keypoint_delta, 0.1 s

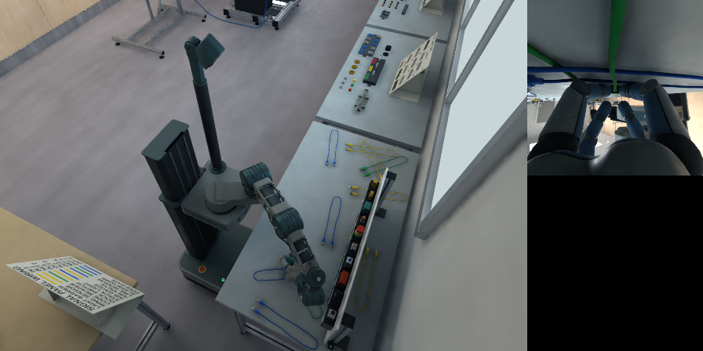R 101 1358 527, -27 59 76, -81 -57 16, 24, tips 0 -22 158, 22 0 158, 0 21 157, -22 0 157. Base. Camera 1385, -1 81 59, 100 1 0

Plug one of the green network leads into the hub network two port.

R501503499496498500503503499t500502499i499500500m500498500r502500500 B500500500
